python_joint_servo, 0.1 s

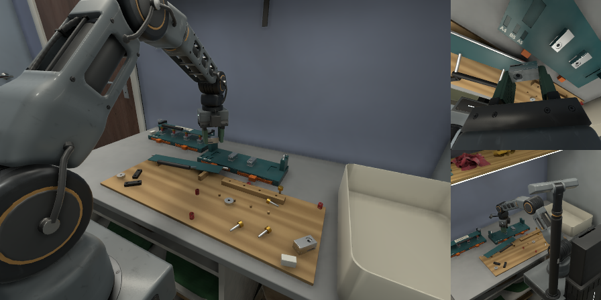R joints -6 37 83 0 59 -39, 583 55 121, 0 0 -100, 70 -71 0, 44. Torso joints 438. Base. Camera 11 -287 377, 81 42 -41, 46 -89 1
arm.servo_j([-0.105, 0.650, 1.456, 0.002, 1.038, -0.672])
arm.gripper.move(0.044)
torso.move(0.438)
base.move(0.000, 0.000, 0.000)

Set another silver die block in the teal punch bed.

arm.servo_j([-0.113, 0.750, 1.280, 0.006, 1.115, -0.956])
arm.gripper.move(0.038)
